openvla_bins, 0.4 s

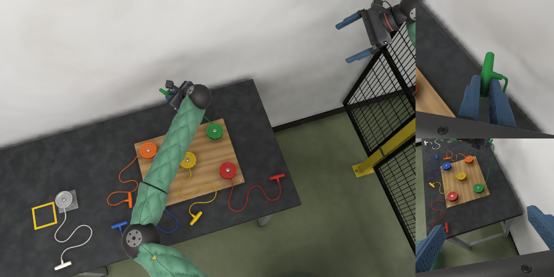R 426 -297 1186, -72 32 61, -16 -94 30, 110. L -143 -165 1472, -54 -12 83, 58 -77 27, 13. Camera 1541, -3 -35 -93

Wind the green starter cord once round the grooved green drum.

127 128 128 128 128 128 255 79 160 180 128 127 125 0
